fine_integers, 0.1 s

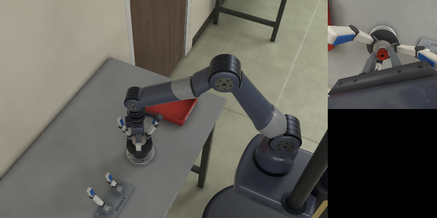R 571 175 127, 0 0 -100, -55 84 0, 36. Camera 91 885 1315, 29 -57 -77, -89 -46 0
57111,17535,12714,8938,-30109,55,3647

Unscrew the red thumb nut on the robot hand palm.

57131,17553,12748,1935,-31330,64,3647
